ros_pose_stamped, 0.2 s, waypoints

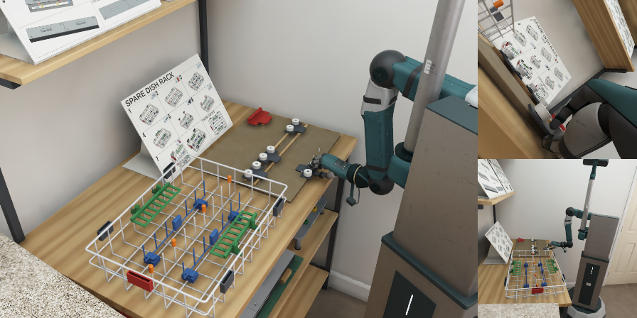R -79 497 22, -6 72 -69, -33 64 69, 4, tips 14 34 124, 16 61 126, 6 44 74. Base. Camera -989 -448 998, 44 68 -58, 84 -54 0
pose: {position: {x: -0.0791, y: 0.4967, z: 0.0223}, orientation: {x: -0.169, y: 0.904, z: 0.390, w: 0.037}}
gripper: {position: 0.0037}
thumb: {thumb_x: 0.0142, thumb_y: 0.0336, thumb_z: 0.1242}
index: {index_x: 0.0156, index_y: 0.0609, index_z: 0.1256}
middle: {middle_x: 0.0061, middle_y: 0.0437, middle_z: 0.0742}
base: {forward: 0.0000, left: 0.0000, turn_left: 0.000}

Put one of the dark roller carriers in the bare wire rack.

pose: {position: {x: -0.0820, y: 0.5034, z: 0.0263}, orientation: {x: -0.164, y: 0.896, z: 0.412, w: 0.033}}
gripper: {position: 0.0081}
thumb: {thumb_x: 0.0163, thumb_y: 0.0291, thumb_z: 0.1252}
index: {index_x: 0.0148, index_y: 0.0610, index_z: 0.1258}
middle: {middle_x: 0.0060, middle_y: 0.0436, middle_z: 0.0741}
base: {forward: 0.0002, left: 0.0000, turn_left: 0.000}
